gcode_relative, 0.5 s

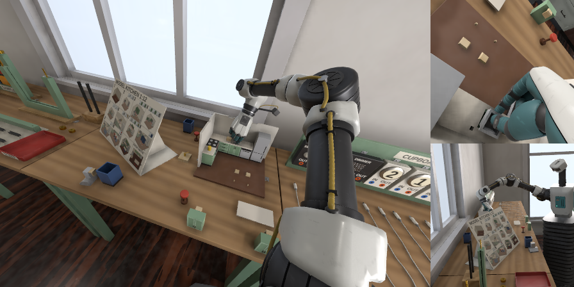R 431 -572 111, 28 -17 -95, -38 89 -27, 0, tips 16 39 124, 16 53 125, 7 45 64, -10 42 58, -22 41 52. Base. Head -45 30. Camera 146 -70 503, 51 -61 -61, -70 -71 13

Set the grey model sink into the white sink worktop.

G91 G1 X-0.4 Y-1.5 Z-2.7 A-2.3 B0.6 C0.0 S0.0
